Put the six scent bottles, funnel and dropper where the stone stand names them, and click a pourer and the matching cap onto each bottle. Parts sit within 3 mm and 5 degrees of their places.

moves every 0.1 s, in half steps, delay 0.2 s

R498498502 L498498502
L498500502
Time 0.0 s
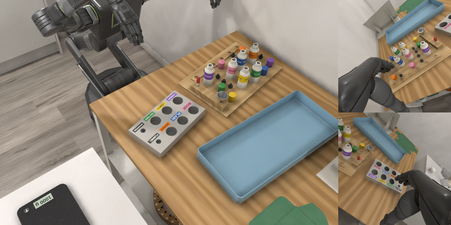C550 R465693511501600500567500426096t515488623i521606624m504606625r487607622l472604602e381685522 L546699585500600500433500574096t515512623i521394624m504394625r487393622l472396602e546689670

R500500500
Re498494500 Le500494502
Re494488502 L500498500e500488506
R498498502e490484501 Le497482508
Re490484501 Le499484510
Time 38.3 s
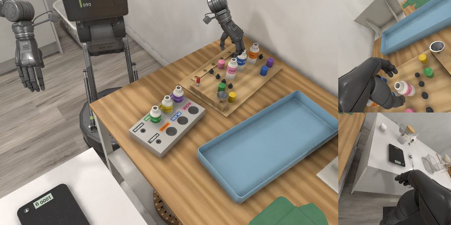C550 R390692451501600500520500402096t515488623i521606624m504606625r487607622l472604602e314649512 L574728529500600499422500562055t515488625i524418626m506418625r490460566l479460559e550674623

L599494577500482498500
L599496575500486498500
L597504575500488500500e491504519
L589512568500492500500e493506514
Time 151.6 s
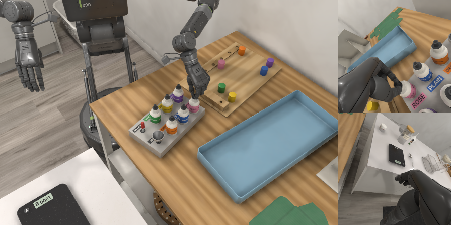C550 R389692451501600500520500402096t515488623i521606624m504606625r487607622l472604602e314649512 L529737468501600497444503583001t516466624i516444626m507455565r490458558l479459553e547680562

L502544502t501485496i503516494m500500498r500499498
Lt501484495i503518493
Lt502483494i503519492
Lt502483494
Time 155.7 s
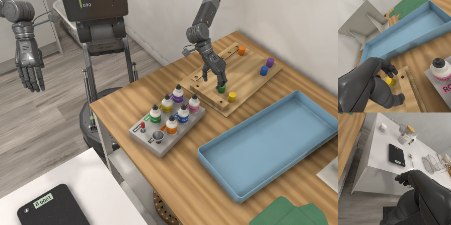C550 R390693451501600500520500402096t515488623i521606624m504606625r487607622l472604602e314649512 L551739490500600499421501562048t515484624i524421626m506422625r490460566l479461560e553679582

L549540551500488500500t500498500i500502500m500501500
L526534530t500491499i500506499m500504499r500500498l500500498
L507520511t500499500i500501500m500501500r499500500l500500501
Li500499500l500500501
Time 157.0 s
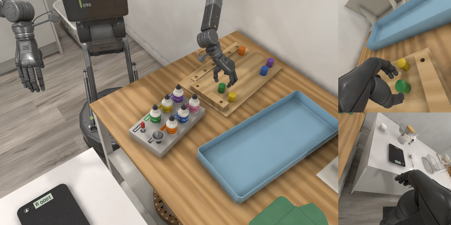C550 R390693451501600500520500402096t515488623i521606624m504606625r487607622l472604602e314649512 L565756505500600500412500548044t515483624i524423625m506423625r490460566l479461560e554681591

L498510502t500488500i500511500m500511500
Lt500489500i500511500m500512500
Lt500498499i500499500m500499500
Lt500493497i499499499m500500498r500500497l500500498
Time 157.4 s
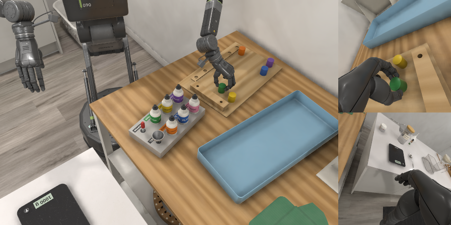C550 R390693451501600500520500402096t515488623i521606624m504606625r487607622l472604602e314649512 L565761505500600500412500547027t515474625i524432625m506432625r490460566l479461560e554682589

Lt501492497l501500497
Lt500490498i499505499m500506498r500500497
L498480500t500492499i499507499r500500497l501499497
L494456498r500500497
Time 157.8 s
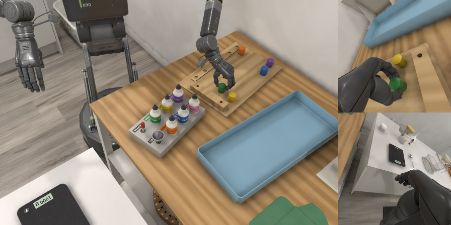C550 R390693451501600500520500402096t515488623i521606624m504606625r487607622l472604602e314649512 L565761505500600500412500547027t515473624i524431625m506431625r490460564l479461558e554682589

L481428489498502500500t500491498i500505499r500500497l500500498
L461414477i500504499r500500497l500500498
L442412464500506500500
L427422453500510500500r500499497l500499498
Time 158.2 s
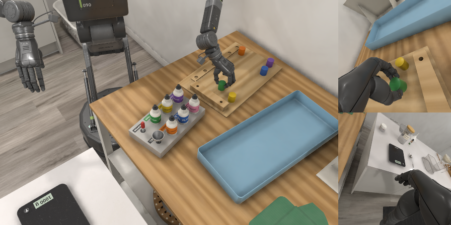C550 R390693451501600500520500402096t515488623i521606624m504606625r487607622l472604602e314649512 L564755504500600500412500547026t515474625i524434625m507433625r490460560l479460555e554680591

L418436446502516500500
L412446444500520500500
L408452441500526500500t501490498r499499499l500499499e488492437
L408458441500530500500e486488437
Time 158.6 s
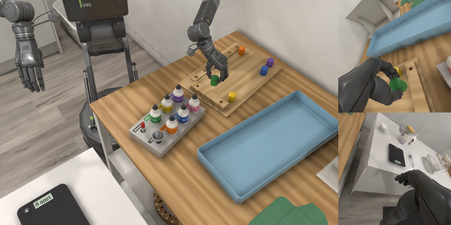C550 R390693451501600500520500402096t515488623i521606624m504606625r487607622l472604602e314649512 L551740496500600500415500553026t515474624i524434625m507432625r491459557l479460553e554679585

L408460439500532500500
L408464441500534500500r500498499l500499499
L406466439500534500500
L406470439500536500500
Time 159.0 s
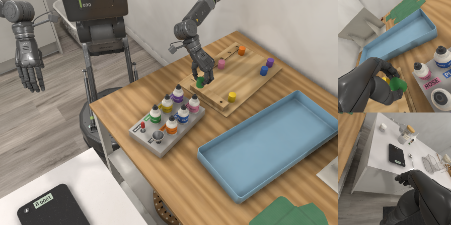C550 R390693451501600500520500402096t515488623i521606624m504606625r487607622l472604602e314649512 L534732484500600500426500568026t516474625i524433625m507432625r490458556l478459552e551677572

L404472439498534500500
L406472441498532500500e465490431
L404472441498528502500e459488429
L404476439500524500500e453488427
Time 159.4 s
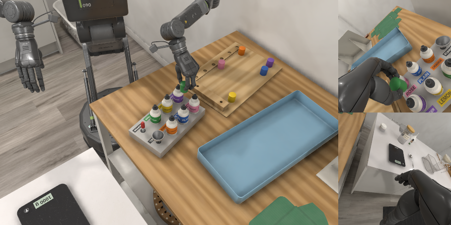C550 R390693451501600500520500402096t515488623i521606624m504606625r487607622l472604602e314649512 L516726472500600501444500583026t516474625i524433625m507432625r490457556l478458551e546677559

L408488441500518500500e447496426
L410498444500514500500
L433514457
L463530477
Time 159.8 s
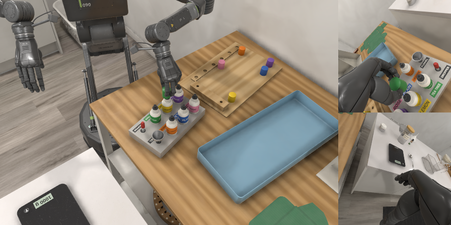C550 R389693451501600500520500402096t515488623i521606624m504606625r487607622l472604602e314649512 L497722460500600500459500591026t516474625i524433625m507432625r490457556l478458551e537675545

L490530495
hold
hold
hold
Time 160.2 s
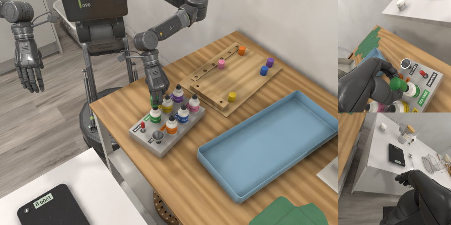C550 R389693451501600500520500402096t515488623i521606624m504606625r487607622l472604602e314649512 L488727454500600501462500592026t516474625i524433625m507432625r490457556l478458551e531677538

hold
L502506500502500502500
L502516498
L502520498502500502500
